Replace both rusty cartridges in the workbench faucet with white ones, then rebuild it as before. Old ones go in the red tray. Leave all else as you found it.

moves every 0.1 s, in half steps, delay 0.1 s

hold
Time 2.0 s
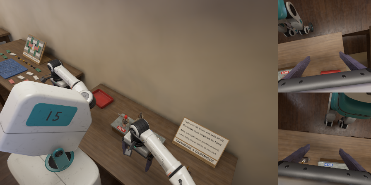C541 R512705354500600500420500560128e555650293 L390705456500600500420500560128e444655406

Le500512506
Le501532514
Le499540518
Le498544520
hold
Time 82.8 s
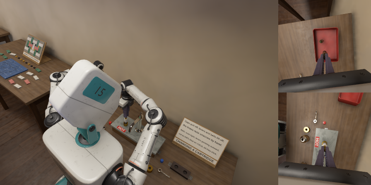C541 R494722442500600500557500582007e532649377 L438737514500600500557500582007e385668461

R500522497 L501532499
R501526499 L501538499
R501526499 L500534500
R499526499 L499528499
R500524500 L500520500
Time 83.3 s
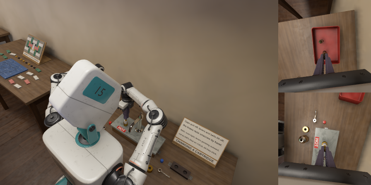C541 R494728442500600500557500582007e533651377 L438745514500600500557500582007e385671461

R500514500 L500510500
hold
hold
R500502500500500500521 L500502500500500500521
hold
hold
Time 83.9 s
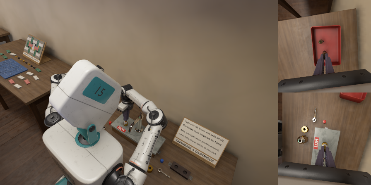C541 R494731442500600500557500582007e533653378 L438747514500600500557500582007e385672461

hold
hold
hold
R500492500 L500486500
R500478500 L500462500
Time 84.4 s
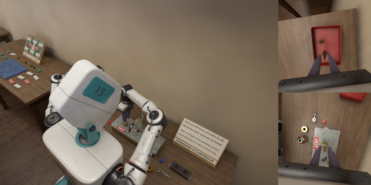C541 R494731442500600500557500582028e533653378 L438748514500600500557500582028e385672461

R500466500 L500434500
R500458500 L501412496
R503446492 L506406483e500464494
R509432472e509458475 L510412462e492464491
R516422453500500500530e523448461 L515432438499500501530e483476489
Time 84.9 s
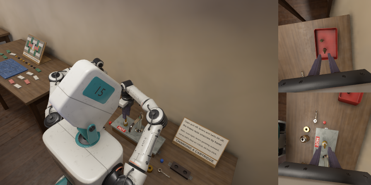C541 R495721441500600500557500582028e533648376 L439729512500600500557499582028e384666460

R520424438e536450451 L517458418e475488489
R532436429e547458442 L523480407e472494489
R549452427497500500500e554470435 L525494403
R564470428e560482430 L525500400
R575486431 L525502400
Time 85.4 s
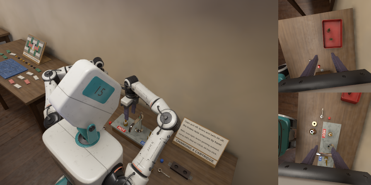C541 R503703424500600501557499582058e544636361 L444718490500600501557499582058e378663457

R577502430 L525500400
R570516425 L526500401
R561524420 L527502400
R551530415e550516417 L526502398e516482502
R543534413e542518414 L525502400e521476504
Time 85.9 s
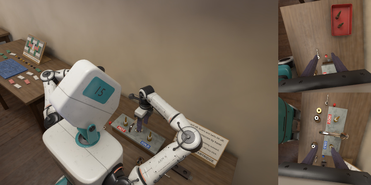C541 R522704404500600500557500582058e561638340 L451718462499600501557499582058e377662456

R537536410e539524414 L525500400e530476504
R536542411e534532415 L526504401
R534550415e530538417 L526512401
R530564428e524544431 L523530410
R523580444e520548449 L519556425
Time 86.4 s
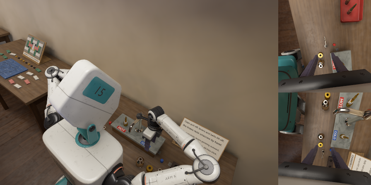C541 R533715379500600501557499582058e572646315 L457719435499600501557500582058e386654457

R514590463e517546472 L513580451
R507598482e514540497 L507594476
R503600494e514538511 L503598492499500499500
R501596499e511536520 L501594496
R500580500 L500578497
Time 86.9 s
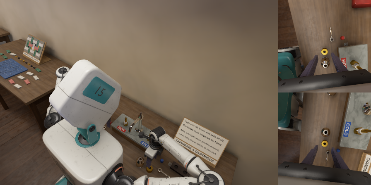C541 R536741370500600500557500582058e577658309 L460741423499600500557500582058e398659461

R499558501 L500556500
R499534501 L500532503
R500512500
L500502500
hold
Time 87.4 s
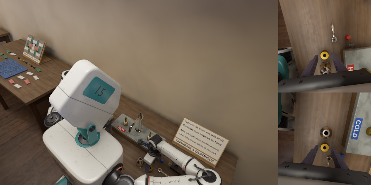C541 R536755370500600499557500582058e578664313 L460755423500600500557500582058e401666463

R500500500
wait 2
R500514500 L501514499
R501528501 L501528499
R501532501 L500530500
R500526500 L500524500
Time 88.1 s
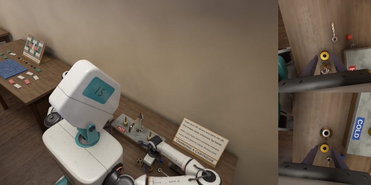C541 R536757370500600500557500582058e578665314 L461757423500600500557500582058e402668464

R499514499 L500514500
hold
hold
hold
R501500501501500501460 L500500500500500500460
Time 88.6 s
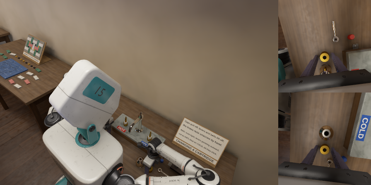C541 R536761370500600500557500582058e579667315 L461761423500600500557500582058e403670464

R500500500500500500460 L500500500500500500460
R500500500500500500460 L499500499500500500460
L500500500500500500460
R500500500500500500460 L500500500500500500490
R500500500500500500490 L500500500500500500490
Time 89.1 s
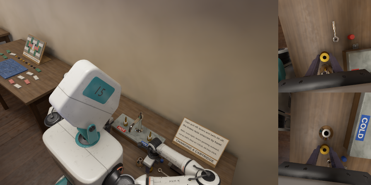C541 R536761370500600500557500582040e579667314 L460761423500600500557500582040e403670464

R500500500500500500490 L500500500500500500490
R500500500500500500490
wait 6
R500474500 L500474500
R500446500e494470486 L500446500
R500422500e492460480 L500424500500498500500
R500410500500496500500e490460476 L500412500500494500500
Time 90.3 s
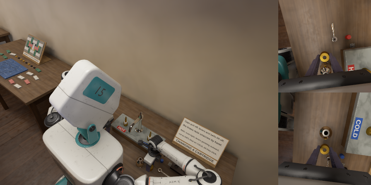C541 R536753370500600500557500582040e578664313 L461753423500600500557500582040e401667464

R500416500500482500500 L500416500500484500500
R500426500500470500500 L500428500499472501500e487460487
R500432500497468500500 L500436500499466501500e487462487
R500432500497468500500 L500436500500466500500
R500434503500466500500 L501438501500468500500
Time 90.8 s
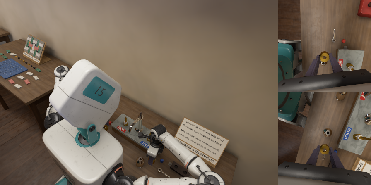C541 R536731370500600500538500593040e576655307 L461732423500600500537500593040e396655460

R501440507500466500500 L504440501500466500500
R501450518500468500500 L511448506500466500500
R500460528500466500500 L520456511500468500500
R500470540500466500500 L528468517499466501500
R498480549500468500500e493482547 L537478523500466500500e527478493
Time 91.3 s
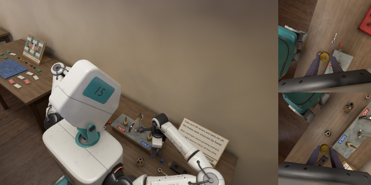C541 R536717375500600500505500600040e574651309 L464717424500600500506500600040e395648457

R500492559500468500500e491484554 L547488527501468501500
R501498566501466499500 L552494530500468500500
R501500569501466499500 L556500531501466499500
R498500569500466500500 L556500531501466499500
R498500569501466501500 L556500531501468499500
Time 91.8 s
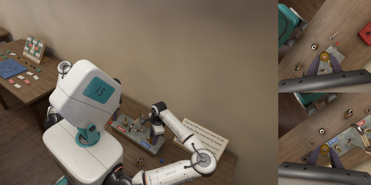C541 R536715393500600499473501596040e572648325 L477715432499600500473500596040e405645456

R500500568503468500500 L555502533501468499500e542494495
R501504564501468499500 L552504530501466499500e540494495
R500508559501466499500 L547508527500466497500e537498495
R498520547503468500500 L538520521499468499500
R500530534503470500500 L527530516500472500500
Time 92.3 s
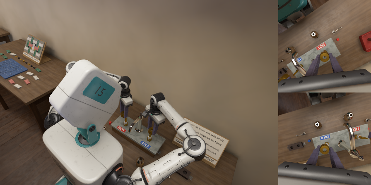C541 R536717410500600499444501583040e568650341 L492717441500600499444500583040e417644455

R501540516500482500500 L513540507501482499500
R500546503500494500500 L504546501501494499500
R497542500e504512501 L500544500
R500538500 L500538500
R500534500 L499532499
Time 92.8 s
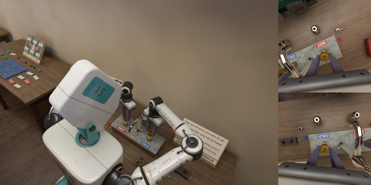C541 R536728413500600500435500576040e568655345 L494728442500600500435500576040e422648457

R500530500 L499528499
R501516499 L500516500
hold
hold
hold
hold
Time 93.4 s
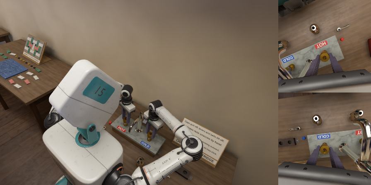C541 R536733413500600500435500576040e569658346 L494733442500600500435500576040e422650458

R500516500 L500516500e503500500
R500530500 L500530500
R500526500 L500526500
R499512501 L500514500
R499506499 L500506500
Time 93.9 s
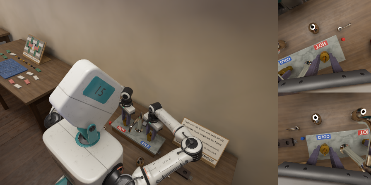C541 R536738413500600500435500576040e569660346 L494738442500600500435500576040e423652458

R500508500 L500506500
hold
hold
R500504500500544500500 L500506500500542500500
R500504500500586500500 L500506500500586500500e497514506
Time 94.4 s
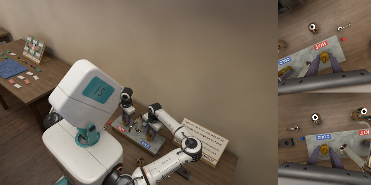C541 R536739413500600500439500579040e569660347 L494739442500600500439500579040e424652458

R500504500500600500500 L500506500500600500500
R500504500500602500500e494484500 L500506500500600500500
R500504500500602500500 L500506500500602500500
R500504500500602500500 L500506500500602500500e499514504
R500504500500602500500 L500506500500602500500
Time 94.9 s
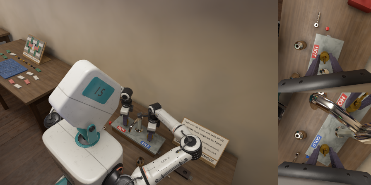C541 R536739413500600500528500596040e568657347 L494739442500600500528500596040e423657460

R500504500500602500500e494484500 L500506500500602500500
R500504500500602500500 L500506500500602500500
R500504500500602500500 L500506500500602500500e500510503
R500504500500600500500 L500506500500602500500
R500504500500600500500e490480501 L500506500500602500500
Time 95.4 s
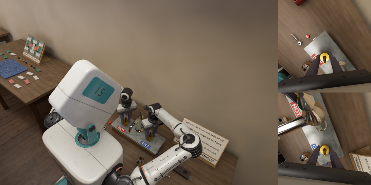C541 R536739413500600500591500541040e566653347 L494739442500600500591500541040e422660461

R500504500500602500500 L500506500500602500500
R500504500500602500500 L500506500500602500500e504510501
R500504500500602500500 L500506500500602500500
R500504500500602500500 L500506500500602500500
R500504500500602500500 L500506500500602500500e501510501
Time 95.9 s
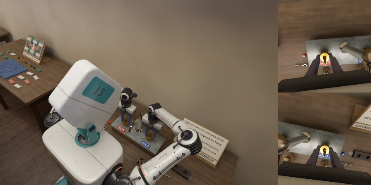C541 R536739413500600500580500440040e564648347 L494739442500600500581500441040e422663462

R500504500500602500500e483476506 L500506500500602500500
R500504500500602500500 L500506500500602500500
R500504500500594500500 L500506500500596500500
R500504500500558500500 L500506500500560500500
R500504500500520500500
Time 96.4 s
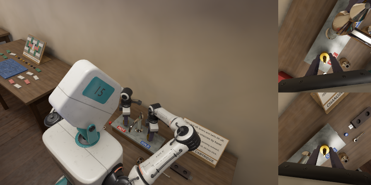C541 R536739413500600500504500400040e560642348 L494739442500600500504500400040e422666462

L500506500500504500500
hold
R500506500500500500513 L500506500500500500513
hold
hold
hold
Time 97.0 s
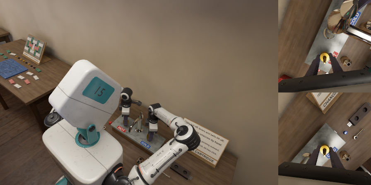C541 R536739413500600500500500400040e559642348 L494739442500600500500500400046e422666462

hold
hold
R500498500500494500500 L500500500500492500500
R500498500500462500500 L500500500500454500500e503490497
R500498500500426500500 L500500500500414500500
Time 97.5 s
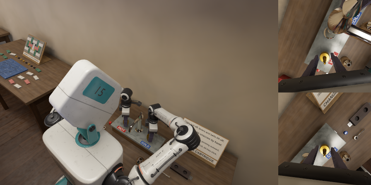C541 R536739413500600500502500400053e560642348 L494739442500600500503500400053e422666463

R500500500500412500500 L503498500500396500500
R501498501500410500500e510514499 L500498500500392500500e503486497
R500498500500408500500 L500498500500390500500
R500498500500408500500 L500498500500392500500
R500500500500408500500 L500498500500392500500e501484496
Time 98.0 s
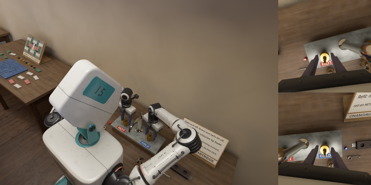C541 R536739413500600500573500432053e563647348 L494739442500600500583500444053e422663462

R501500501500408500500 L500498500500392500500
R499500499500410500500 L500498500500392500500
R500500500500410500500 L500500500499390501500e504486496
R500500500500408500500 L500502500499390501500
R500500500500408500500e506512497 L500500500500392500500
